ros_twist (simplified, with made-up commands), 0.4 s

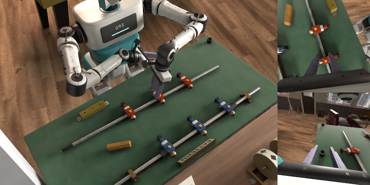R 267 159 68, 8 85 -52, 100 -9 0, 52. L 448 -5 76, -5 -21 -98, -98 20 0, 40. Base. Camera 1186 -495 1172, -56 30 -77, 55 84 -7

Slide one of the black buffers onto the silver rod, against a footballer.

right_twist: {linear: {x: -0.007, y: 0.011, z: -0.013}, angular: {x: 0.04, y: -0.01, z: 0.04}}
right_gripper: {position: 0.052}
left_twist: {linear: {x: 0.001, y: -0.055, z: -0.040}, angular: {x: -0.06, y: 0.00, z: 0.38}}
left_gripper: {position: 0.040}
cmd_vel: {linear: {x: 0.000, y: 0.000}, angular: {z: 0.000}}
